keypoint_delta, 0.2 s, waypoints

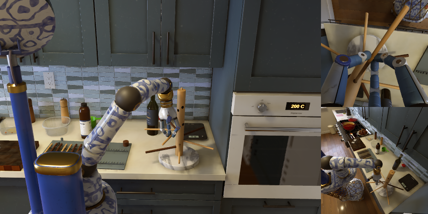R 57 701 1336, 13 99 -7, -89 15 42, 6, tips 0 -16 146, 5 5 145, -8 5 145. Base. Camera 906, 1 38 92, 100 -1 0

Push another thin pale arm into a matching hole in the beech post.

R501500500494501503504499498t500504498i497496498m502499499 B500500500
